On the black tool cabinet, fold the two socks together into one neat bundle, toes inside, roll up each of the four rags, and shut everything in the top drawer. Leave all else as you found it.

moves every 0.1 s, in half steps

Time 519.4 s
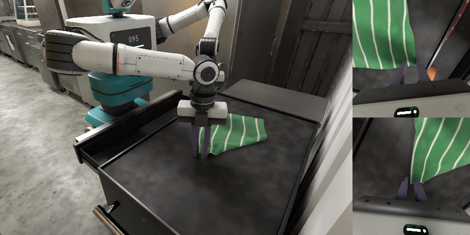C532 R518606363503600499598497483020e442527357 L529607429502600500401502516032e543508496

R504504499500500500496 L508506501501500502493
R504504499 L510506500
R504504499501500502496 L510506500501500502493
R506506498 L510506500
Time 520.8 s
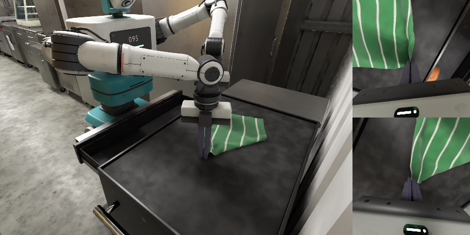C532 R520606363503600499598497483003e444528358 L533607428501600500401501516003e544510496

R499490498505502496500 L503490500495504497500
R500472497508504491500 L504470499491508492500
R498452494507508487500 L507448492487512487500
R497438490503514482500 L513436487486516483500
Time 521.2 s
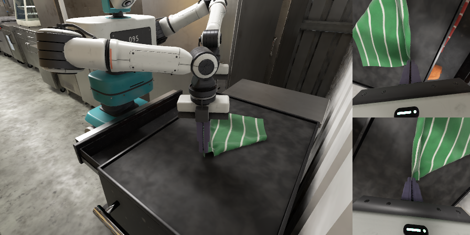C532 R520601362509600503597492479003e439526355 L535601427507600493403508521003e543506501

R497436484500516477500 L525434477488516479500
R499438480495516478500 L533438468492516478500
R500440474494516479500 L539440459494516477500e480470491
R502440470494516479500 L545440456492516478500e481474489
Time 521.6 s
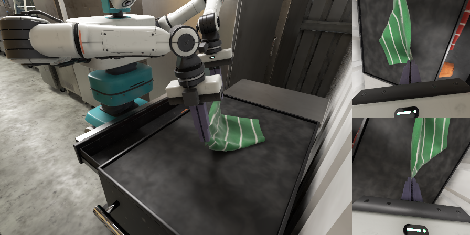C532 R520585357528596497590473467003e427520351 L543585419524596483410528534003e540499502

R503442472492516478500 L543442458492516478500
R507442474491516479500 L543444458491516479500
R509444472491514482500 L540446457489514480500
R510446471491512482500 L539444456489514480500
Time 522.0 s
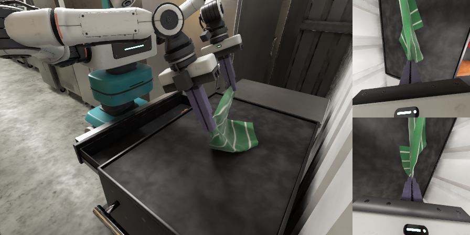C532 R521572351541590487581457459003e420516350 L552572410535590474420544541003e537496501

R512448470489514480500e478478502 L539446453489514480500
R515448470488514482500 L539448453489512480500
R519448469489512483500 L542448456488512482500
R522450470491510482500 L542450456489512483500
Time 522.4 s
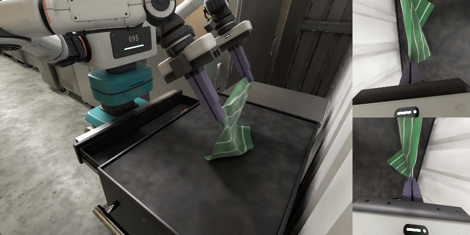C532 R525561344551582475569443456003e416512350 L561560400544582463431558544003e536495499

R525450467489508483500 L543450455490508485500
R525450464489508486500 L542450453490506485500e492496483
R530452463490506488500 L545452454489506486500e492498483
R535452464489506486500 L545452454489506486500
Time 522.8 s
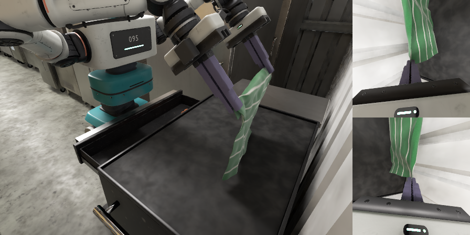C532 R531550336558574466561433457003e417510351 L571550390551574455440568543003e535494496

R538452462490506485500 L546454455489506486500
R538454462492506486500 L543454455489506486500
R532464467491504489500 L537462463491504489500
R526474474492504491500 L529472472494504492500
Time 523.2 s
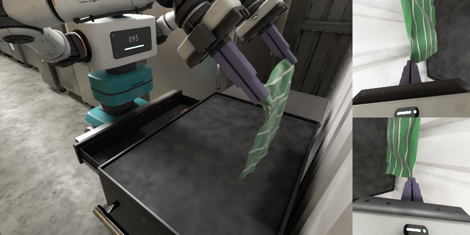C532 R539541329563566460552425460003e422509353 L580541381555566449448575541003e534496491

R514488486 L516486485
R505496496 L505494496497500497500
hold
L500500500499500498500
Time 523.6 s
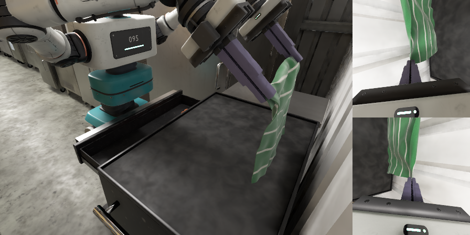C532 R540540328564565458551424460003e423509354 L581539380556564447450577540003e534497490

hold
hold
hold
hold
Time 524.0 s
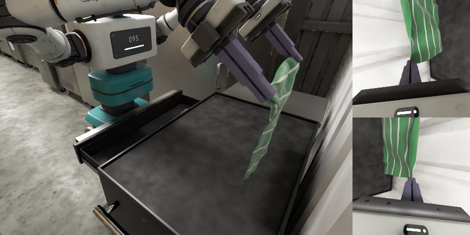C532 R540540328564565458551424460003e423509354 L581540380556564447450577540003e534497490

hold
hold
hold
hold
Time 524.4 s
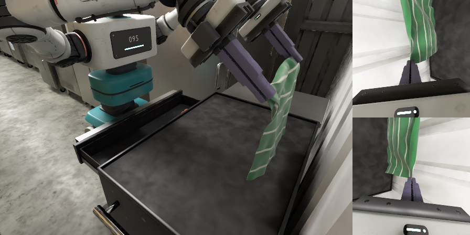C532 R540540328564565458551424460003e423509354 L581540380556564447450577540003e534497490

hold
hold
hold
hold
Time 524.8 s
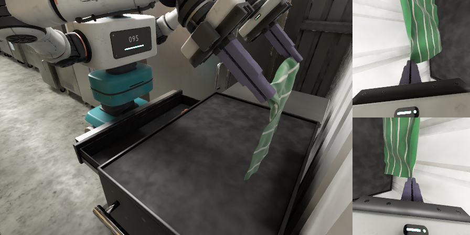C532 R540540328564565458551424460003e423509354 L581540380556564447450577540003e534497490

hold
hold
hold
hold
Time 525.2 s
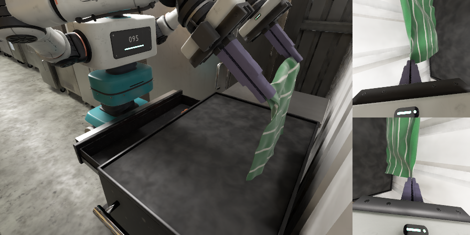C532 R540540328564565458551424460003e423509354 L581540380556564447450577540003e534497490

hold
hold
hold
hold
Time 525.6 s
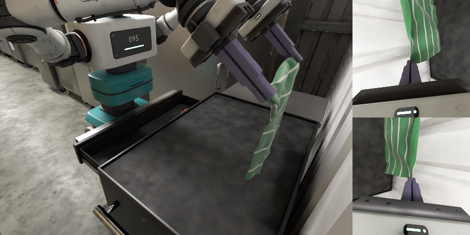C532 R540540328564565458551424460003e423509354 L581540380556564447450577540003e534497490

hold
hold
hold
hold
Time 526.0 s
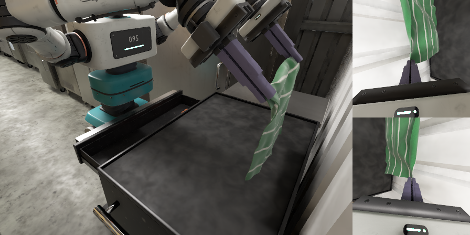C532 R540540328564565458551424460003e423509354 L581540380556564447450577540003e534497490

hold
hold
hold
hold
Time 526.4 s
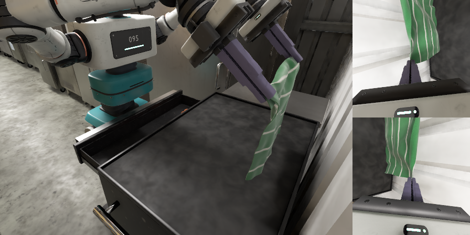C532 R540540328564565458551424460003e423509354 L581540380556564447450577540003e534497490

hold
hold
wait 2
R491512508501500502500 L492510509501500502500
R481526515503500503500 L481524518503500503500
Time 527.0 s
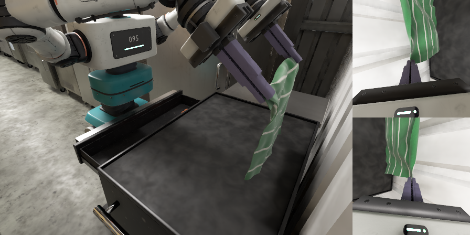C532 R539541328564565459551424459003e422509353 L580541380555565447449576540003e534497491

R469536522504500505500e474500493 L470534527504500505500
R461542529505500506500 L461540531505500506500
R458542534505500506500 L456542535506500508500
R456540535506500508500 L455542536506500508500e500490523
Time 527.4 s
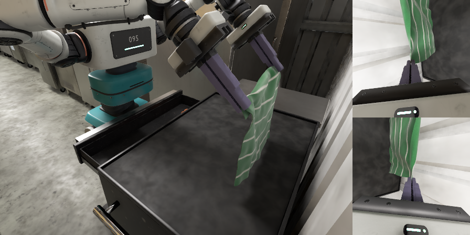C532 R531550334561569461554428457003e416510351 L572549387552569450446573543003e536496496

R456540535508500509500 L455540536506500508500e499490521
R455540536508500509500 L455540536508500509500e502494519
R456542535508500509500 L456544535508500509500e503498516
R458544534508500509500 L456544535508500509500
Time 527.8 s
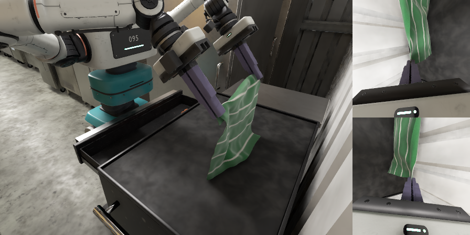C532 R522558342557574464558433454003e410511350 L562558395548574453442567546003e536494500

R457546532508500509500 L456544535508500509500
R459546533508500509500 L458546534508500509500
R459546533508500509500 L459548533508500509500
R459546533508500509500 L459548533508500509500
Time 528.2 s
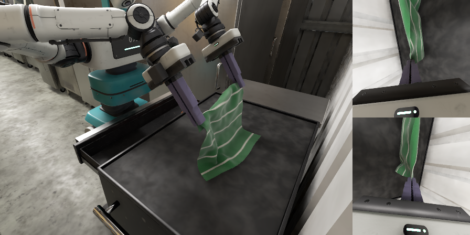C532 R512568349551580468563440451003e406514348 L553568402543579457438561549003e537495503

R459546533509500511500 L459548535509500511500
R459548533510500512500e490504498 L459548535510500512500e503502500
R461548531510500512500 L459548533510500512500
R461548531510500512500 L458548531512500511500
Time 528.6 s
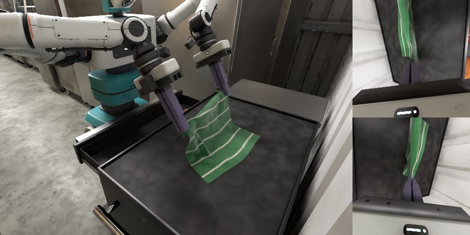C532 R503579356545585474567448447003e403516347 L543579410536585462433552553003e538496504

R459548533511500514500 L459548533513500513500
R461548531511500514500 L459548533511500514500
R461548531511500514500 L459548533513500516500
R459550533514500517500 L458550534514500517500
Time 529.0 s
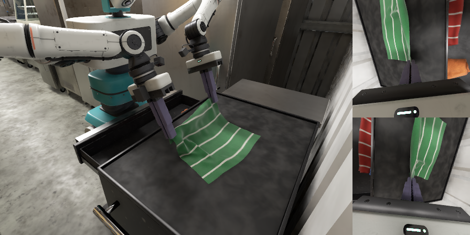C532 R494589363536591481572460443003e402519346 L534589417527591470428540557003e540499503

R461548531515500519500 L458548534514500517500
R461546531515500519500e507506499 L459546533515500519500e508516494
R463540530516500520500 L461540531516500520500
R466534528518500522500 L464536529518500522500
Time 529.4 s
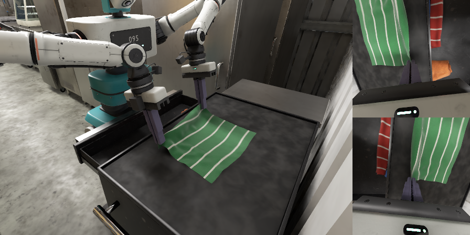C532 R486600370522597492576478439003e403521346 L525599424514597481424523561003e542503501

R472526523515500519500 L470528524516500520500
R480518516511500514500 L478518518511500514500
R489508509506500508500 L488508510506500508500
hold
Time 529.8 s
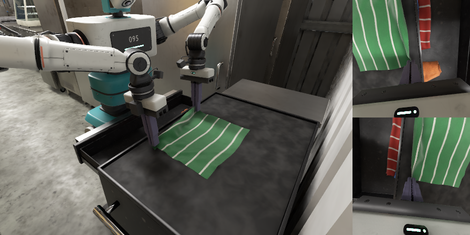C532 R481604374511599500578491438003e405523346 L520604428503599489422509562003e544507500

hold
R500500500501500502500
R500500500505500506500 L503498500504500505500
R500498500509500511500 L503496500507500512500
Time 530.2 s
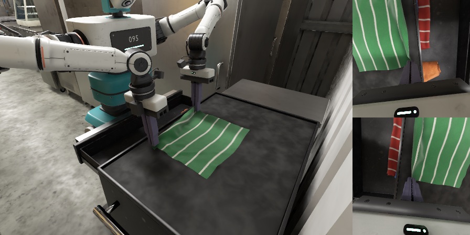C532 R481604374509600502578494438003e406523346 L520604428501600491422507562003e544507500

R500494497515500516500 L502496499512500518500
R502494499518500519500 L502496499516500523500
R502494499519500521500 L502494499516500523500
R502496499519500521500 L503494497516500523500
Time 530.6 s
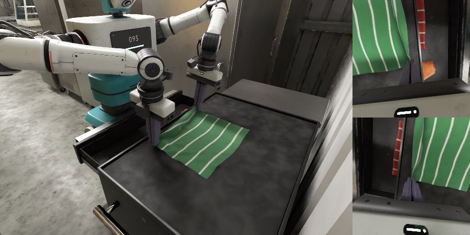C532 R481602374495599515578513438003e412524346 L521602428485599501422488562003e546513498

R502496499519500521500 L503498497516500523500
R502498499519500521500 L503500497516500523500
R503500497519500521500e546508509 L505500496516498523500
R505500496518500522500 L506500495519498523500
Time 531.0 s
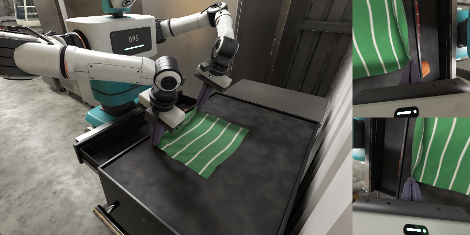C532 R482602373480593529574534442003e421526348 L522602427468594513426466558003e546520492

R506502495518500522500 L508500494519500523500
R506502495519500523500 L509502492518500522500
R508502494519500523500 L511504491518500522500
R509504492518500522500 L512504490518500522500
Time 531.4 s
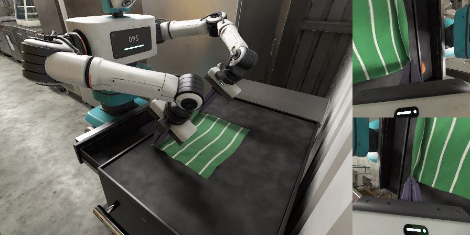C532 R483602372464583542566555448003e434531352 L524602426451584525434446552003e544529481

R511508488515500522500 L516508487516500520500
R513510487513500520500 L517510486515500519500
R514508492 L517508486
R512504490499500498500 L516504487500500497500
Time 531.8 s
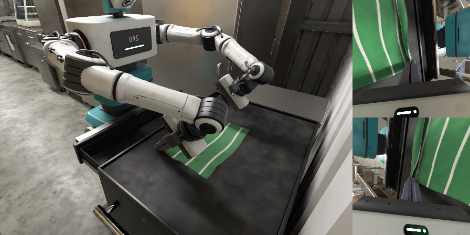C532 R486604370454573550558568455003e447539359 L527604423440573533443432546003e537540468

R507500492 L511500491
L505500496
hold
R502500499
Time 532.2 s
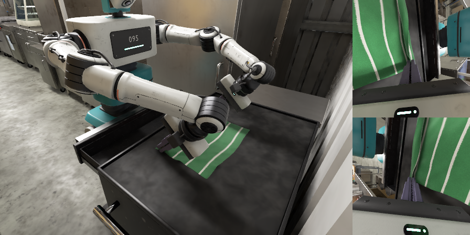C532 R487604369455575549559566454003e447539359 L529604422442575533441434547003e536540467

hold
R500500500500500500504 L500500500500500500504
R500500500499500498500 L502500499499500498500
R500498500497500497509 L500498500497500497509
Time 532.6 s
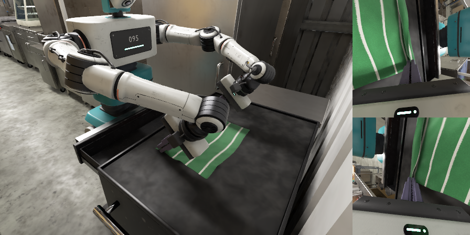C532 R487604369455575549559566453003e447539359 L529604422443575532441435547003e536539467

R502496499496500495500 L502496499495500494500
R503496497495500494516 L503496497495500494507
R503496497494500492500 L505494496495500494500
R505496496494500492503 L505496496494500492503
